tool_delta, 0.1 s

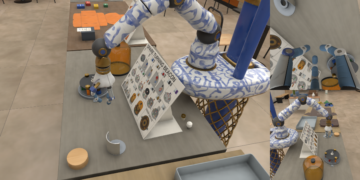R -111 599 720, 1 100 0, -63 1 77, 33, tips 0 -24 146, 21 12 147, -22 12 147. Base. Camera 722, 2 60 80, 100 -4 0

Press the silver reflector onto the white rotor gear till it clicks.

R520466499500501464501t500500500i500500500m500501499 B500500500
